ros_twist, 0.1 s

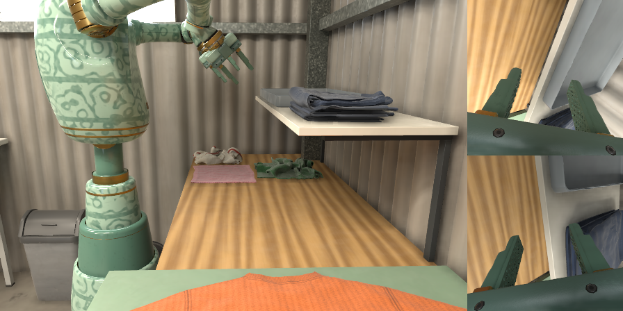R 459 -143 1224, 67 8 -73, 74 -1 68, 55. L 456 65 1223, 66 -9 -75, 75 0 66, 55. Base. Camera 224 -1287 1229, 17 96 -23, 98 -18 0

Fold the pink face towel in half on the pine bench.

right_twist: {linear: {x: 0.000, y: 0.000, z: 0.000}, angular: {x: 0.00, y: 0.00, z: 0.00}}
right_gripper: {position: 0.055}
left_twist: {linear: {x: -0.001, y: 0.003, z: 0.000}, angular: {x: 0.00, y: 0.00, z: 0.00}}
left_gripper: {position: 0.055}
cmd_vel: {linear: {x: -0.045, y: 0.160}, angular: {z: 0.12}}
